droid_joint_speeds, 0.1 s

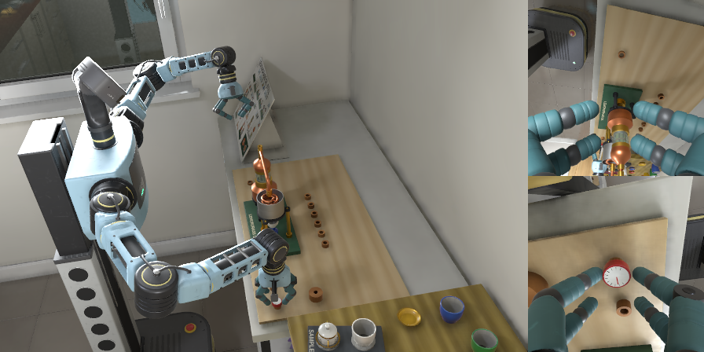R joints 76 70 -88 103 -90 74 40, 460 -309 37, 3 17 -99, -99 15 0, 30, tips 19 -21 131, 19 25 132, -19 28 131, -19 -29 131. L joints 125 77 -106 105 -62 92 41, 432 305 260, 6 -34 -94, 98 17 0, 28, tips 19 22 109, 19 -22 109, -19 -22 109, -19 22 109. Torso joints 649. Base. Camera 368 -1271 1110, 7 82 -57, 99 -14 -8

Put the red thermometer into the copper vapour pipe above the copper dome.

[0.00, 0.00, 0.00, 0.00, 0.00, 0.00, 0.00, 0.79, 0.000, 0.000, 0.000, 0.000, -0.010, 0.001, 0.000, 0.000, 0.000, 0.000, 0.000, 0.000, 0.00, 0.00, 0.00, 0.00, 0.00, 0.00, 0.00, 0.75, 0.000, 0.000, 0.000, 0.000, 0.000, 0.000, 0.000, 0.000, 0.000, 0.000, 0.000, 0.000, 0.000, 0.000, 0.000, 0.00]
